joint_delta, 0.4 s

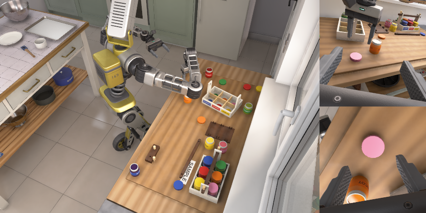R joints 74 58 -73 118 -95 97 -21, 384 -230 114, 0 0 -100, 98 -18 0, 70. L joints 73 60 -91 128 -26 19 -83, 336 7 203, 3 -98 -17, -100 -4 0, 90. Torso joints 416. Base. Camera -510 -1259 1328, 36 57 -74, 82 -57 -4

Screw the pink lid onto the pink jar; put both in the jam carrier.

R493497496498490491494500 B500500500
